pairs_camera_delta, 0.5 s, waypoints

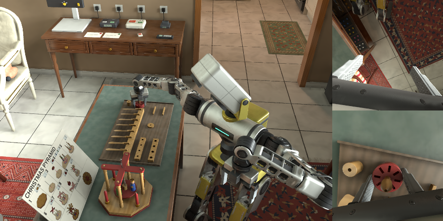R -176 -40 2179, -3 69 72, 96 -17 21, 60. L 257 287 1188, 2 80 60, 69 43 -59, 110. Base. Camera 2097, -2 -80 -60

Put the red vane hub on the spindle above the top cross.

R: position x=-3 y=-32 z=-31 grip=-10 | base forward=+0 left=+0 turn_left=+0.0
